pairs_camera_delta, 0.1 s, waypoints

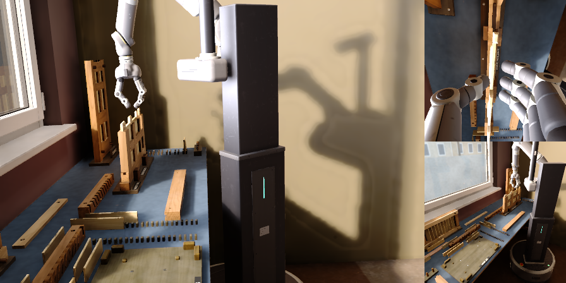R -356 -174 1879, 11 97 21, 99 -11 2, 17, tips 0 -22 176, 30 19 179, 0 19 178, -30 19 178. Base. Camera 529, -4 -98 -21

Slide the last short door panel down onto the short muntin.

position x=+2 y=-1 z=+4 grip=+1 thumb thumb_x=+0 thumb_y=-1 thumb_z=+0 index index_x=+0 index_y=+2 index_z=+0 middle middle_x=+0 middle_y=+2 middle_z=+0 ring ring_x=+0 ring_y=+2 ring_z=+0 | base forward=+0 left=+0 turn_left=+0.0
